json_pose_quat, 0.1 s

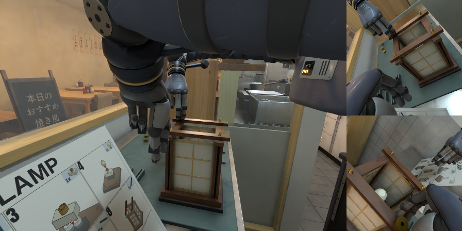R 486 -70 236, 0 0 -100, -6 100 0, 22, tips 15 28 124, 24 64 126, 7 65 126, -10 40 66, -21 39 59. L 521 230 244, 0 0 -100, 0 100 0, 20, tips 15 -29 124, 24 -65 125, 6 -64 125, -10 -40 66, -21 -39 60. Base. Camera 482 520 380, 4 -97 -24, -100 -5 2
{"right": {"position": [0.486, -0.070, 0.236], "rotation": [0.002, -0.029, 1.000, 0.002], "gripper": 0.022, "thumb": [0.015, 0.028, 0.124], "index": [0.024, 0.064, 0.126], "middle": [0.007, 0.065, 0.126], "ring": [-0.010, 0.040, 0.066], "little": [-0.021, 0.039, 0.059]}, "left": {"position": [0.521, 0.230, 0.244], "rotation": [0.000, -0.001, -1.000, 0.001], "gripper": 0.020, "thumb": [0.015, -0.029, 0.124], "index": [0.024, -0.065, 0.125], "middle": [0.006, -0.064, 0.125], "ring": [-0.010, -0.040, 0.066], "little": [-0.021, -0.039, 0.060]}, "base": [0.000, 0.000, 0.000]}

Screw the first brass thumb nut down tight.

{"right": {"position": [0.486, -0.069, 0.235], "gripper": 0.016, "index": [0.024, 0.061, 0.125], "middle": [0.007, 0.059, 0.126], "ring": [-0.010, 0.041, 0.066]}, "left": {"thumb": [0.015, -0.029, 0.125], "index": [0.023, -0.064, 0.126], "ring": [-0.010, -0.040, 0.065], "little": [-0.021, -0.039, 0.059]}}
